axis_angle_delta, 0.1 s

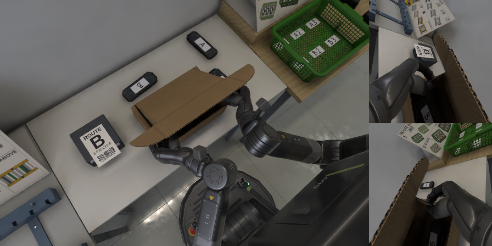R 418 -110 138, 91 30 -27, 24 -94 -25, 1, tips 14 39 123, 23 53 123, 8 56 126, -10 43 56, -22 42 51. L 418 115 139, 91 -31 -28, -24 -94 26, 1, tips 16 -41 122, 22 -56 123, 8 -58 124, -10 -43 56, -22 -42 51. Base. Camera 212 226 812, 24 -25 -94, -61 -79 5

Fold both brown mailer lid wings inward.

right position: 0.1 0.3 -0.3; rotation: 0.14 0.61 0.78 1.4; gripper: 0.3; thumb: 0.0 -0.1 0.0; index: 0.0 0.2 0.0; middle: 0.0 0.2 0.0; ring: 0.0 0.0 0.0; little: 0.0 0.0 0.0
left position: 0.1 -0.3 -0.2; rotation: 0.07 0.56 -0.83 1.0; gripper: 0.3; thumb: 0.0 0.0 0.0; index: 0.0 -0.2 0.0; middle: 0.0 -0.2 0.0; ring: 0.0 0.0 0.0; little: 0.0 0.0 0.0
base: 0.0 0.0 0.0
